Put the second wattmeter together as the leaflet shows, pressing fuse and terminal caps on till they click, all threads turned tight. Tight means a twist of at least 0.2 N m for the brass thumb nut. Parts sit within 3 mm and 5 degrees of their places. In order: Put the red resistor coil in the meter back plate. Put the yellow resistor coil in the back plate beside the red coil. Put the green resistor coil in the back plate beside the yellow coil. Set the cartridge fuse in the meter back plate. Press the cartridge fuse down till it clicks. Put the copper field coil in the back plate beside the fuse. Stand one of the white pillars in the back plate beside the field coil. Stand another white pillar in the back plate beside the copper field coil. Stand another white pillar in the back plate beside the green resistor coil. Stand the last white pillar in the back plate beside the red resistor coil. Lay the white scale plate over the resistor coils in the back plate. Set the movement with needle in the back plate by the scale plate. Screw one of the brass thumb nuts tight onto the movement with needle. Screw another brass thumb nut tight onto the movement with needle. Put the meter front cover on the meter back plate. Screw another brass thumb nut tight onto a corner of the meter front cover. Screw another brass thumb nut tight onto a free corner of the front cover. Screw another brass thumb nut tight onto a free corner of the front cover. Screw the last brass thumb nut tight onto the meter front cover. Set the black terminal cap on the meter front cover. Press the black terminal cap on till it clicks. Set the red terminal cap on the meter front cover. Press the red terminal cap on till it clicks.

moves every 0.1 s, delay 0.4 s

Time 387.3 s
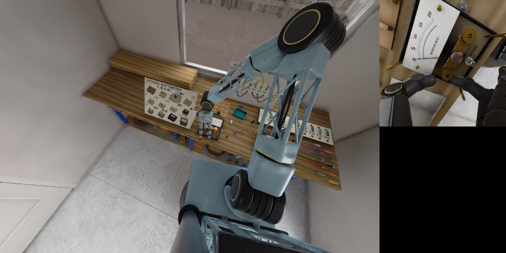C559 R525709381500600500500500400028t500474658i530624657m500525660r470620661e580542352

Rm500499500
R500500494r500503497
R501500482r500503497e498494496
R503500479m500501500r500503497
R506499487m500502501
R510500496
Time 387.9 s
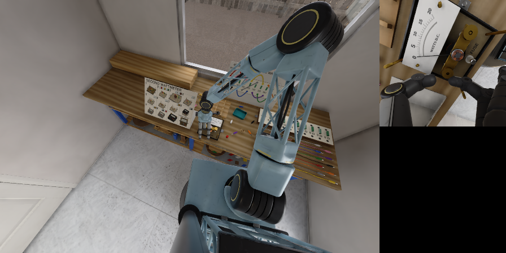C559 R524709380500600500500500400025t500474658i530624657m500522659r470618663e579542352

R513501499
R515501499t500505498r500506495
R514501497t500507498
R513501496t500508498
R512501496t500509498r500505496
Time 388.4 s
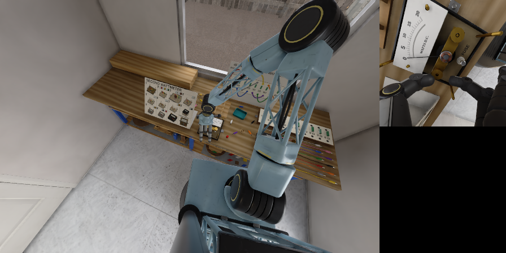C559 R527708375500600501501501400031t500469659i530624657m500523660r470615665e580540350

R509501503t500510497r500505496
R504501515t500509497r500505496
R498501520r500504496
R494500513t500498501
R490500503t500496501
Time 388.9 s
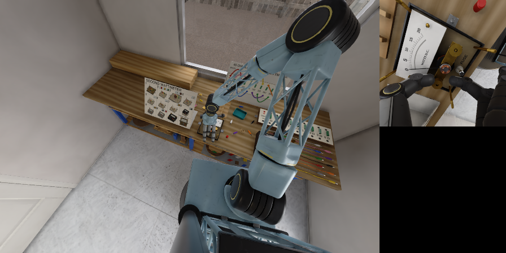C559 R533709376500600500500500400027t500474658i530624657m500523660r470620661e584540348

R489499499t500496501
R488500500
R488500502m500497499
R488500502m500496498
R489500502m500494498
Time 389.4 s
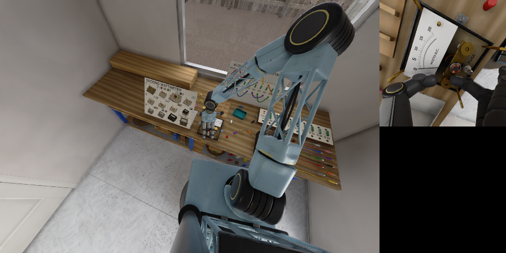C559 R530709380500600500500500400029t500475658i530624657m500527661r470624657e584542350

R491500494
R495500483m500494498
R501500479m500497499
R507499487m500501500
R511500496t500501500
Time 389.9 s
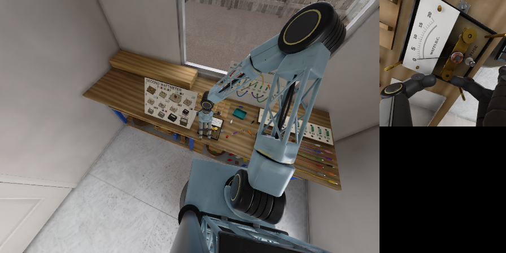C560 R525709379500600500500500400026t500474658i530624657m500523660r470624657e580542352

R514501499t500504499
R514501498t500506498
R513501497
R513502496t500508497
R512502496t500509497
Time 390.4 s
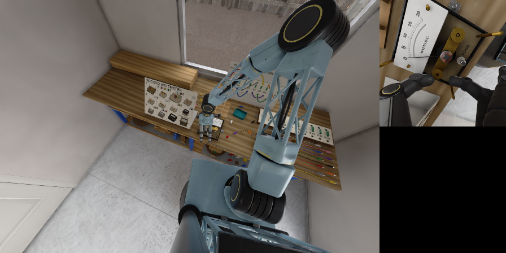C559 R527708375500600501501501400031t500469659i530624657m500523660r470624657e579539349

R510501503t500510497
R505501515t500510497e513509504
R499500519
R494500513t500499500
R490500503t500496501
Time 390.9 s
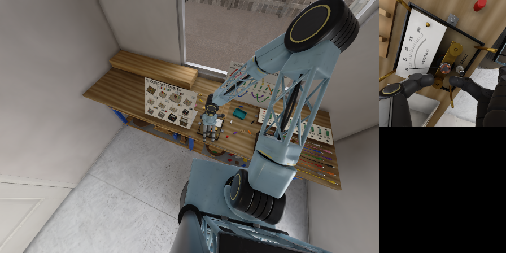C559 R533709376500600500500500400027t500473658i530624657m500523660r470624657e583539348

R489500499
R488501500t500497501m500498500
R488500502m500497500
R488500503
R489500502m500495499
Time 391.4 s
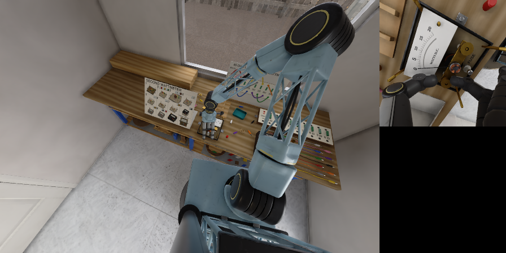C559 R530709380500600500500500400028t500475657i530624657m500527660r470624657e584542351

R492500494m500494498
R496500482m500494498
R502500479m500498499
R506499488m500501500
R511500496
